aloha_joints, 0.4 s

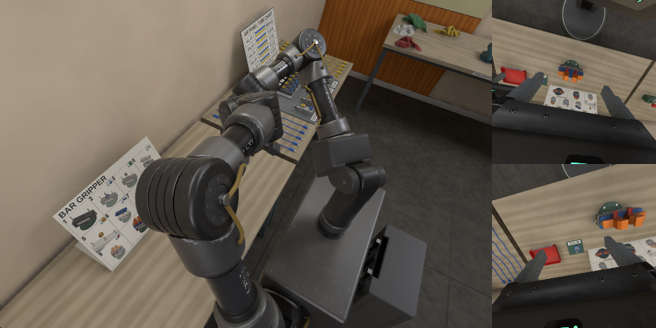R joints 132 31 -109 124 -72 31 0, 425 -204 1143, 0 0 -100, -4 100 0, 110. L joints 153 1 -98 105 -58 58 -150, 316 -27 1290, 0 0 -100, -4 100 0, 110. Torso joints 755. Base. Camera 103 384 1886, 26 -59 -76, -86 -50 9
[2.678, 0.016, -1.705, 1.837, -1.012, 1.018, -2.622, 1.00, 2.306, 0.535, -1.909, 2.166, -1.260, 0.546, 0.003, 1.00, 0.755, 0.000, 0.000, 0.000]

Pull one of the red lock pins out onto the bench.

[2.515, 0.118, -1.656, 2.026, -1.087, 0.836, -1.910, 0.83, 2.303, 0.516, -1.910, 2.168, -1.242, 0.540, 0.028, 1.00, 0.756, 0.000, 0.000, 0.000]
